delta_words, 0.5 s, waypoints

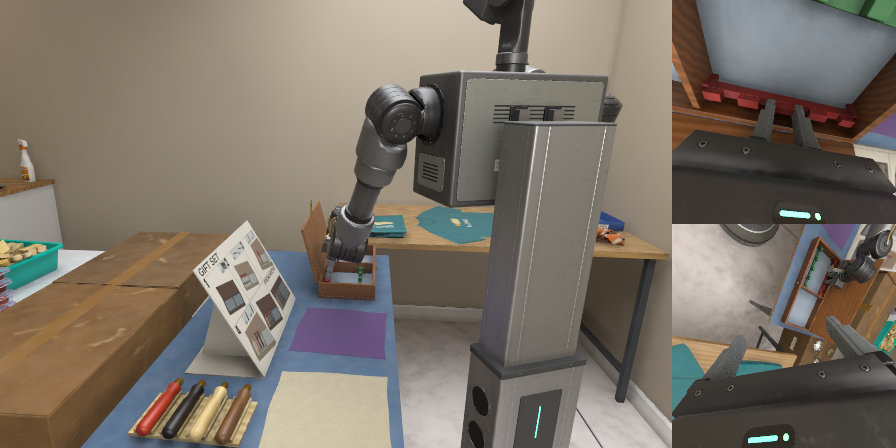R 395 182 1651, -38 89 -25, -74 -45 -50, 110. L -19 578 1412, -24 97 2, -9 0 -100, 25. Base. Camera 622, 0 27 96, 100 -1 0

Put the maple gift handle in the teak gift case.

R right 0 tipright 1 L down 4 tipaway 0 open 15
